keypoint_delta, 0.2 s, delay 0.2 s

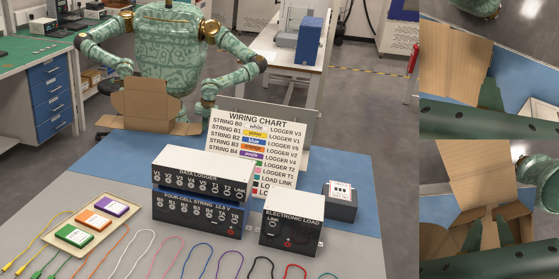R -351 816 1839, 5 100 -4, 14 3 99, 27. L 21 869 1781, -7 100 1, 99 7 -14, 0. Base. Camera 893, 2 46 89, 100 -5 0

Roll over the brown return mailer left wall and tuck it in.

R499509500499500498500500507 L525473494429491512431479511 B500500500
